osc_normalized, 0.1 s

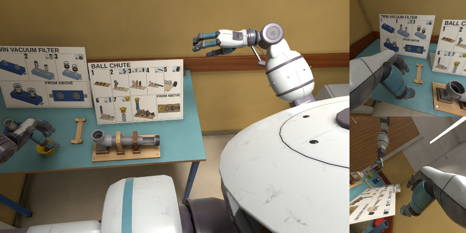R 713 -71 1174, 36 65 -67, -19 75 63, 66, tips 21 15 154, 30 101 155, 6 101 154. L 496 551 952, 13 -45 -88, -90 -43 9, 61, tips 22 -17 153, 30 -98 154, 5 -99 155. Base. Camera -41 171 1803, 57 -11 -81, -12 -99 5

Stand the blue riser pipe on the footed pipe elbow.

[0.062, -0.010, -0.002, 0.029, 0.074, -0.035, -0.11, 0.000, 0.000, 0.000, 0.000, 0.000, 0.000, 0.000, 0.000, 0.000, 0.000, 0.000, 0.000, 0.000, 0.000, 0.000, -0.03, 0.000, 0.000, 0.000, 0.000, 0.000, 0.000, 0.000, 0.000, 0.000, 0.000, 0.000, 0.000]
